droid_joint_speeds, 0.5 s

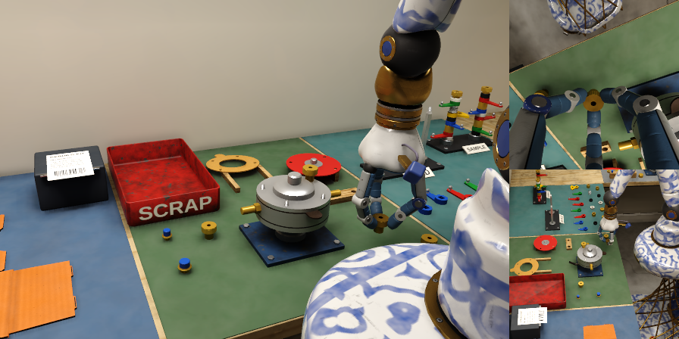R joints 42 18 18 142 -14 22 -39, 317 -119 81, 0 1 -100, 88 47 0, 18, tips 0 -18 146, 15 8 146, -15 8 145. Torso joints 573. Base. Camera -65 379 429, 75 -52 -42, -56 -83 3

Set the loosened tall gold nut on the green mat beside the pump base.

[-0.40, 0.27, -0.53, 0.02, 0.38, -0.35, 1.23, 0.98, 0.000, 0.000, 0.000, 0.000, 0.000, 0.000, 0.000, 0.000, 0.000, 0.000, 0.000, 0.000, 0.000]
